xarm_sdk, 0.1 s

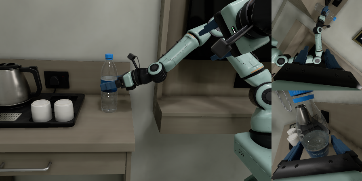R 547 -326 932, 89 -33 -33, -35 -94 0, 94. L 276 36 1155, 12 -91 -40, 47 -31 83, 56. Camera 494 509 1199, -8 -94 -33, -100 7 4
right.set_servo_cartesian([547.2, -326.4, 932.3, -179.5, -70.8, -20.9])
right.set_gripper_position(850)
left.set_servo_cartesian([276.3, 35.6, 1155.1, 115.9, 23.0, 18.1])
left.set_gripper_position(506)

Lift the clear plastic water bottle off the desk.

right.set_servo_cartesian([564.5, -333.0, 928.3, -179.6, -71.0, -20.7])
left.set_servo_cartesian([277.2, 34.6, 1154.9, 116.6, 22.8, 18.0])
